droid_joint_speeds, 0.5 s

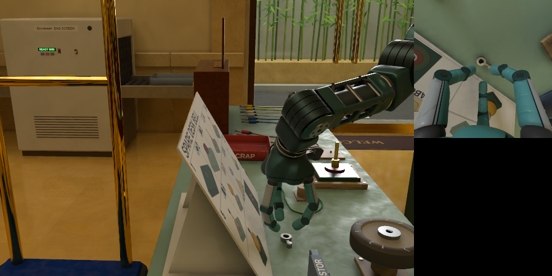R joints 27 44 40 -37 -98 -70, 489 -287 932, 0 0 -100, 74 67 0, 31, tips 0 -24 152, 21 12 152, -21 12 152. Torso joints 813. Base. Camera 1176 -36 1323, -81 -51 -29, -53 85 0

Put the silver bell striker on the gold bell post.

[0.01, -0.12, -0.04, -0.05, 0.30, -0.15, 0.79, 0.000, 0.000, 0.000, 0.000, 0.000, 0.000, 0.000, 0.000, 0.000, 0.000, 0.000, 0.000, 0.000]
